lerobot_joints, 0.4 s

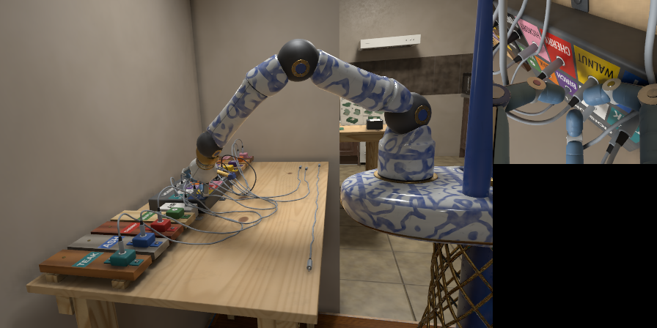R joints -31 58 -31 86 -43 31 -10, 687 -58 74, 42 -63 -65, 54 75 -38, 22, tips 0 -20 133, 15 9 132, -17 9 132. Torso joints 580. Base. Camera 248 988 395, 25 -94 -23, -97 -24 -6
{"j1.pos": -31.4, "j2.pos": 58.4, "j3.pos": -31.4, "j4.pos": 86.0, "j5.pos": -43.2, "j6.pos": 30.9, "j7.pos": -10.2, "grip.pos": 15, "thumb_x.pos": 0.0, "thumb_y.pos": -19.8, "thumb_z.pos": 132.8, "index_x.pos": 15.3, "index_y.pos": 9.2, "index_z.pos": 131.8, "middle_x.pos": -16.7, "middle_y.pos": 9.4, "middle_z.pos": 132.2, "t1.pos": 579.6, "forward.pos": 0.0, "left.pos": 0.0, "turn_left.pos": 0.0}

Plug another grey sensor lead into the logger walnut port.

{"j1.pos": -32.7, "j2.pos": 56.7, "j3.pos": -31.4, "j4.pos": 87.2, "j5.pos": -43.2, "j6.pos": 31.9, "j7.pos": -10.3, "grip.pos": 19, "thumb_x.pos": 0.0, "thumb_y.pos": -18.9, "thumb_z.pos": 132.7, "index_x.pos": 21.5, "index_y.pos": 12.4, "index_z.pos": 134.5, "middle_x.pos": -17.5, "middle_y.pos": 9.7, "middle_z.pos": 132.2, "t1.pos": 579.5, "forward.pos": -0.1, "left.pos": 0.1, "turn_left.pos": 0.0}
